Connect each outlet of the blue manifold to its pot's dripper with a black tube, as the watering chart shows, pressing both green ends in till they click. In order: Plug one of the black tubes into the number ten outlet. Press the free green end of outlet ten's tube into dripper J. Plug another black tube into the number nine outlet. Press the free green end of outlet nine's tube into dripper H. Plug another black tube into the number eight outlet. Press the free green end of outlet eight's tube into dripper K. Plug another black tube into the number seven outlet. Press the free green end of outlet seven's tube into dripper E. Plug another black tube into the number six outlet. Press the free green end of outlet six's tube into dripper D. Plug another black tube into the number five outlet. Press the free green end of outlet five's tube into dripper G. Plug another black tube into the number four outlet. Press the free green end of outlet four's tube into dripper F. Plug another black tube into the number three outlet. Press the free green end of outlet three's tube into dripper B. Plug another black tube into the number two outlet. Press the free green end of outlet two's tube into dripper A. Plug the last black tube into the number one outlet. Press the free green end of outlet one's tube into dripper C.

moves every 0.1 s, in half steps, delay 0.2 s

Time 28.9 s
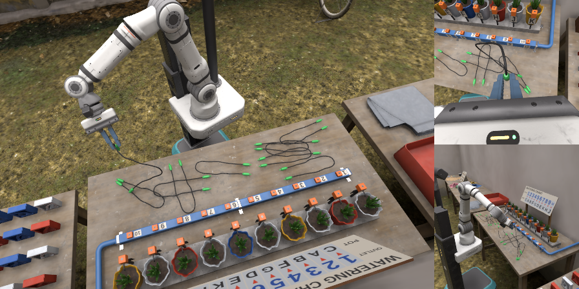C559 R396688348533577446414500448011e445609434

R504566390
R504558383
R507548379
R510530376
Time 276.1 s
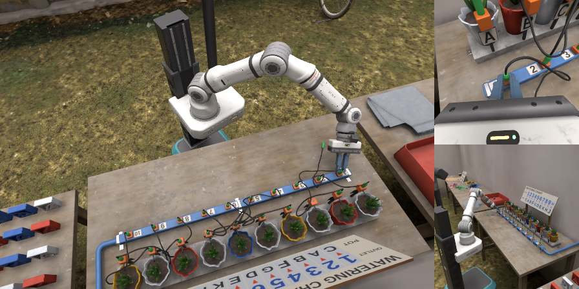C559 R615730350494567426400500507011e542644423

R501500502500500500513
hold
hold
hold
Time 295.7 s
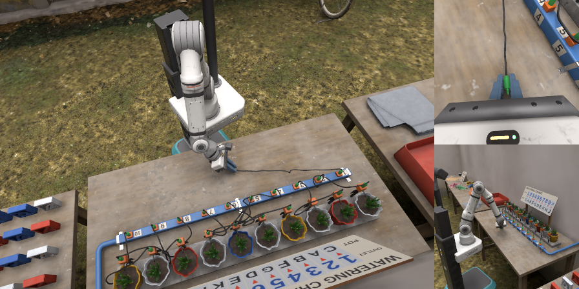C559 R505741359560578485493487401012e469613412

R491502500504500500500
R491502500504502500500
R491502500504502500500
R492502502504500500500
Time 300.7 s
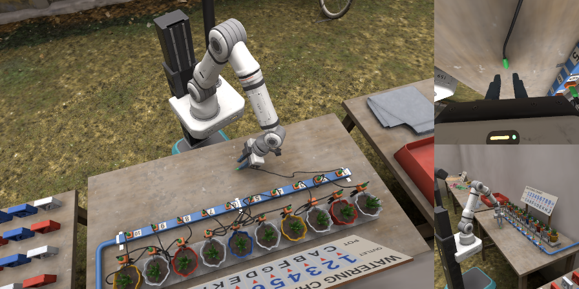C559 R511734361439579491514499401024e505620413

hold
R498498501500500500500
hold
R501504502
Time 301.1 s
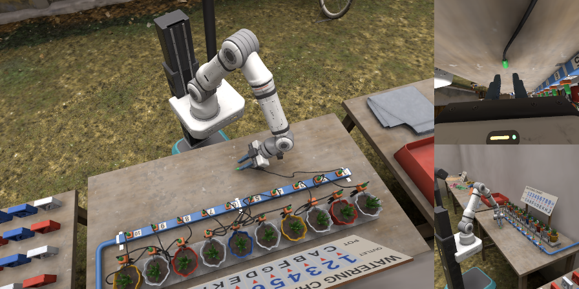C559 R511735361430570488516500401024e508623411

R501518502
R501532502
R500532500
R500526500
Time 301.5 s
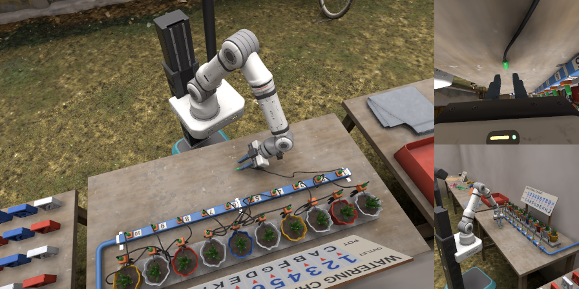C559 R511739361430570488516500401024e510625409

R500516500
R500508500
hold
hold
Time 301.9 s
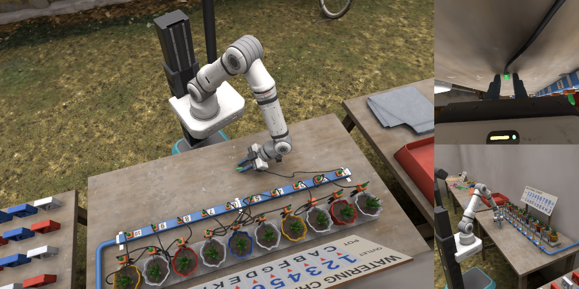C559 R511743361430570488516500401024e512627408

R500500500
hold
R500500500500500500476
hold
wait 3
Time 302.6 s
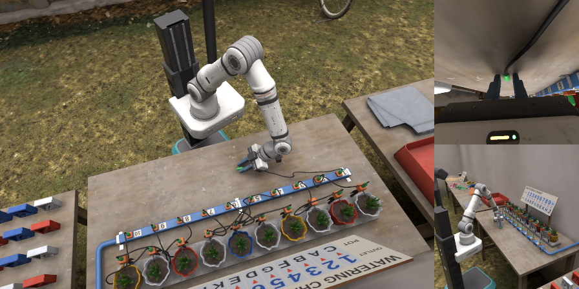C559 R511743361430570488516500401013e512627408

hold
R500496500
R500474500
R503448501500504496500
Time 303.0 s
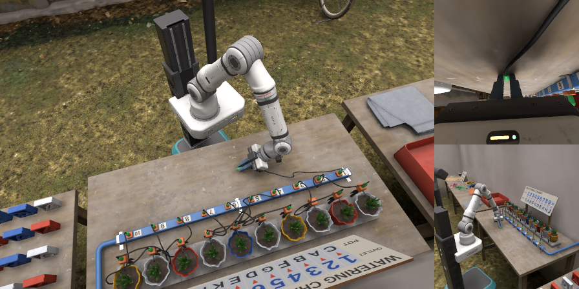C559 R511743361430570488516500401011e512627408

R506422499501514484500
R512406496503526471500
R520398494502534465500
R531400491500538462500
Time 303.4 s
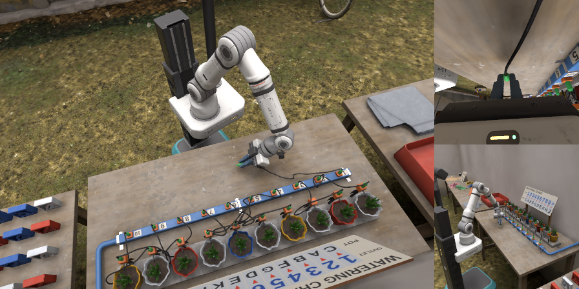C559 R513724360441580498502499400011e502618415

R542404485496540457500
R550408479493540456500
R563416474489542456500
R576426468486542455500
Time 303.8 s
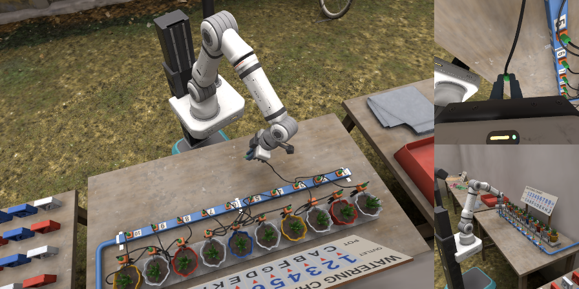C559 R521705358466594508476500403011e490612422

R583440459482542457500
R586454453479544459500
R590470449473544462500
R592484443470542464500
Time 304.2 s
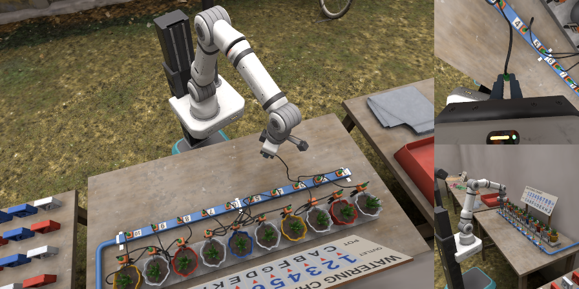C559 R541691348503600499443501418011e487611424

R591500437466542466500
R586514431465542467500
R578528428462542470500
R566534427462542475500
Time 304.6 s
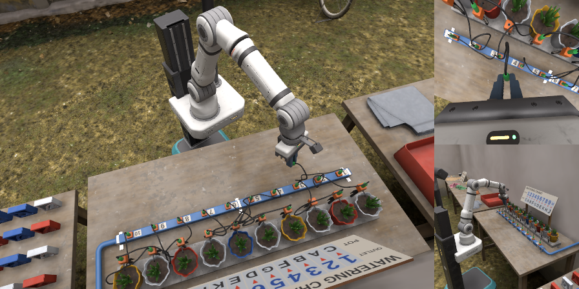C559 R558690336522594475422501437011e490612423

R554536434465536480500
R540536443468530485500
R529534451472524490500
R524532458476520492500
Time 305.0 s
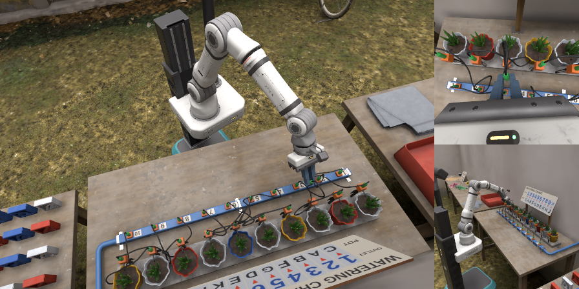C559 R571698320524579443407501463011e498615418

R515526468481516494500
R510520477487512496500
R505510488
hold
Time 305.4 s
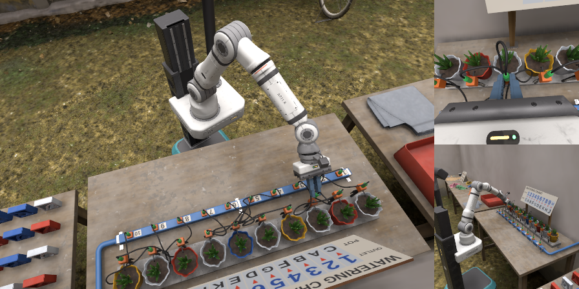C559 R574703314520570432404502473011e504619414

R498500501498500501500
hold
hold
R500510500
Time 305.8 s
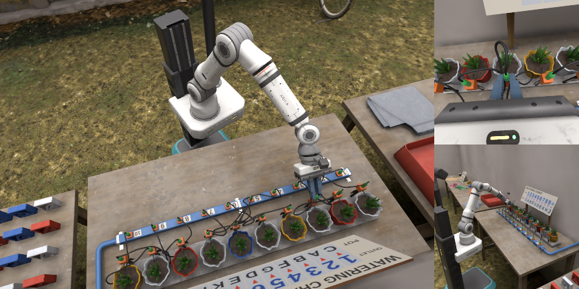C559 R574703314520570431404501473011e504620414

R500518500
R507516501
R515506503
R522500507
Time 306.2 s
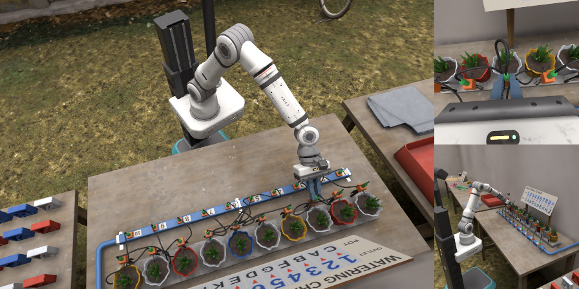C559 R575706314520570431404501473011e505620413

R522500507
R508498503
R490494498
R479488495
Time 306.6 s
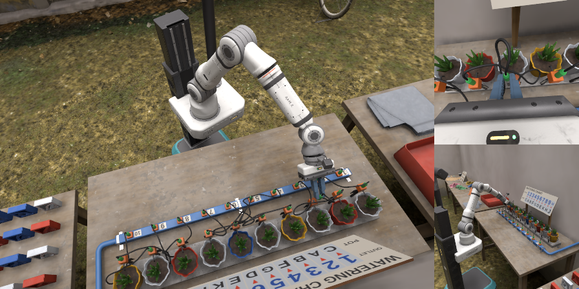C559 R578706315520570431404501473011e507621413

R477484494
R485488497
hold
hold
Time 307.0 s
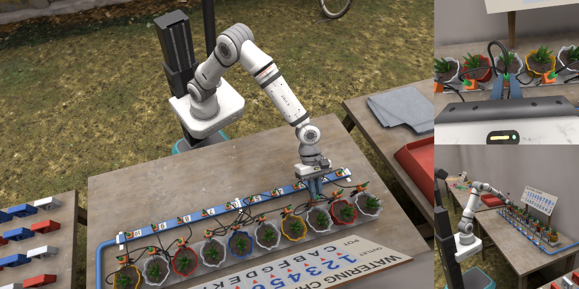C559 R574703314520570431404501473011e504620414

hold
R499508498
R498518496
R499518498
R500512500
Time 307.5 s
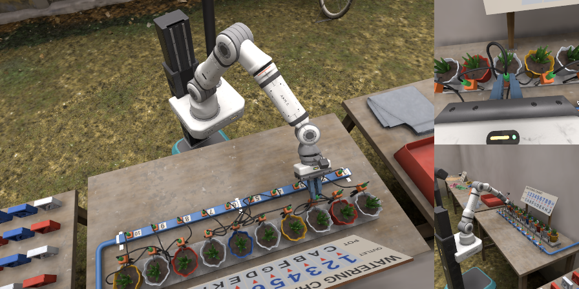C559 R574704314520570431404501473011e505620413

R500514500502500499500
R499520498503500501500
R499528498505500502500
R499532498505500502500
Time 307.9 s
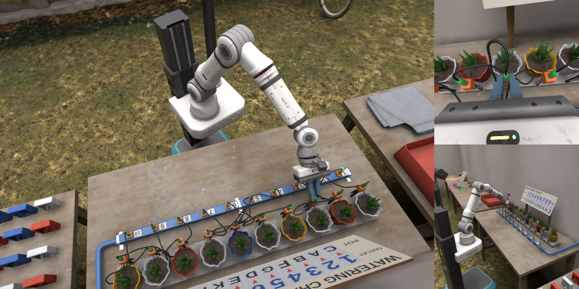C559 R574707313520570432404502473011e506621412

R499530498508500503500
R499524498509500504500
R499524498504500503500
R498522501498500501500
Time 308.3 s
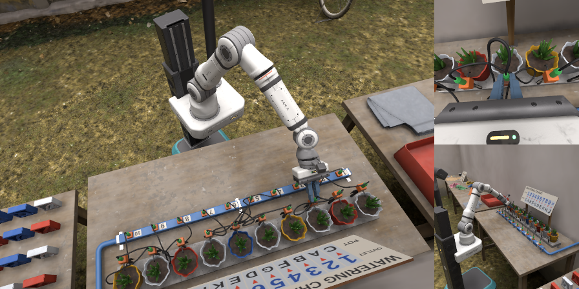C559 R574709313520572433404502473011e506621412

R498514501498500501500
R498506501500502500500
R498504501
hold
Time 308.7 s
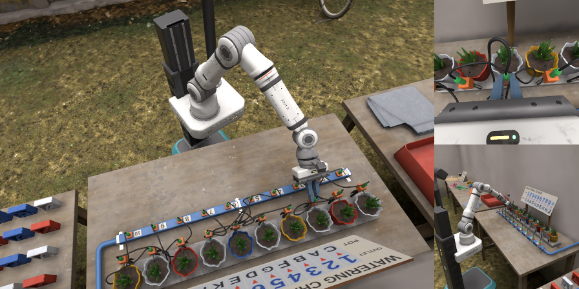C559 R574709313520570431404501473011e506621412

hold
R500500500500500500500
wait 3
R500500500500500500529
hold
hold
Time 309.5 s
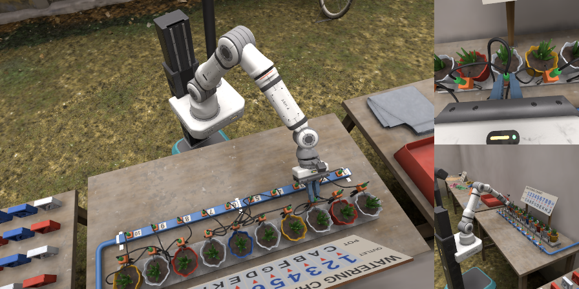C559 R574708313520570431404501473011e506621412

hold
hold
hold
R498494505
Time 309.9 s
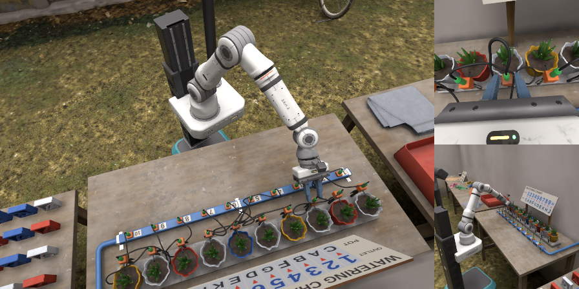C559 R574709313520570431404501473040e506621412

R493482522
R489462540
R484440556
R482428566
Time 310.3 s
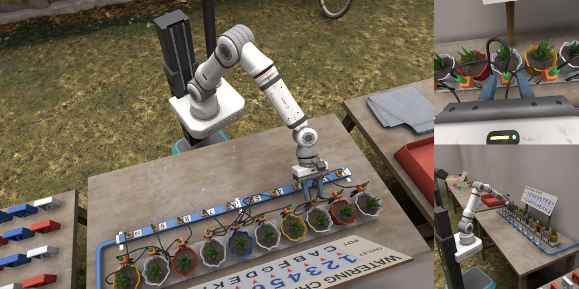C559 R573704318520570431404501473040e503618416

R481422568
R481418564
R485414557
R486420548
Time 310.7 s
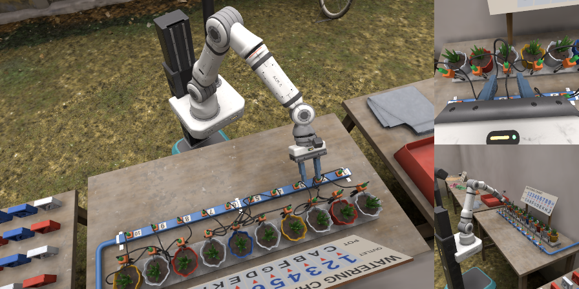C559 R569688332520570431404501473040e492610430

R491436534
R495458521
R500480509
hold
